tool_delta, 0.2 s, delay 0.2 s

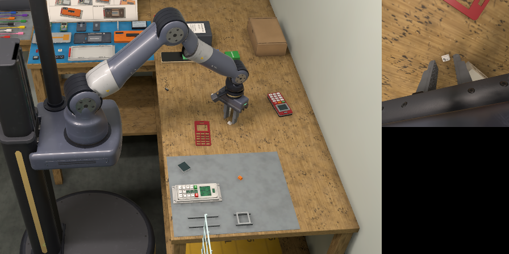R 211 1378 1479, -1 100 1, -74 -1 68, 31. Base. Camera 1410, 3 70 72, 100 -4 0

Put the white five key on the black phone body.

R500500505500500500489 B500500500
